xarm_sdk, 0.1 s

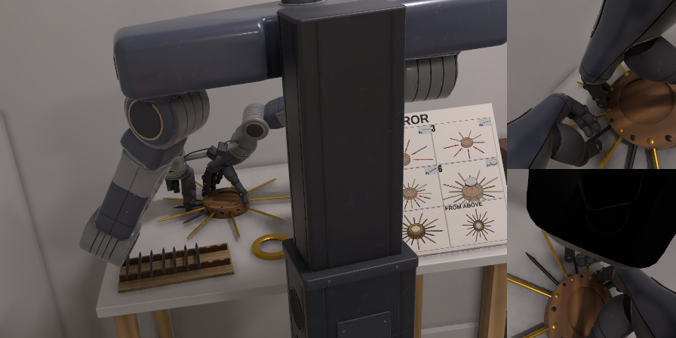R 537 84 832, -4 1 -100, 75 66 -3, 96, tips 16 -20 119, 21 109 123, 4 108 125, -12 105 122, -28 101 104. L 552 174 822, 0 1 -100, -98 21 0, 9, tips 14 -35 124, 24 -59 126, 6 -59 125, -10 -41 57, -22 -41 52. Base. Camera -773 248 1479, 90 -17 -40, -22 -97 -9
right.set_servo_cartesian([536.9, 83.7, 831.9, -178.4, -1.9, 131.5])
right.set_gripper_position(850)
right.move_thumb(16.4, -20.4, 118.8)
right.move_index(21.0, 108.6, 123.0)
right.move_middle(4.3, 107.5, 124.6)
right.move_ring(-12.3, 104.6, 122.0)
right.move_little(-27.7, 100.7, 104.2)
left.set_servo_cartesian([552.1, 174.4, 821.6, 179.9, 0.7, -102.2])
left.set_gripper_position(81)
left.move_thumb(14.2, -35.1, 124.3)
left.move_index(23.6, -59.3, 125.5)
left.move_middle(6.1, -59.2, 125.2)
left.move_ring(-9.6, -40.6, 57.3)
left.move_little(-21.8, -41.1, 52.0)
base.move(0.0, 0.0, 0.0)

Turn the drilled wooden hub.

right.set_servo_cartesian([537.7, 82.3, 827.9, -178.7, -1.7, 131.9])
right.move_thumb(11.3, -14.1, 120.3)
right.move_index(21.7, 102.1, 125.5)
right.move_middle(5.2, 105.9, 124.7)
right.move_ring(-12.4, 104.6, 122.0)
right.move_little(-27.7, 101.0, 104.6)
left.set_servo_cartesian([552.8, 175.0, 821.9, 179.9, 0.7, -102.2])
left.set_gripper_position(85)
left.move_thumb(14.4, -34.7, 124.3)
left.move_index(23.6, -59.8, 125.6)
left.move_middle(6.1, -59.7, 125.2)
left.move_ring(-9.6, -41.1, 60.8)
left.move_little(-21.3, -39.5, 54.5)
base.move(0.1, -0.2, 0.0)
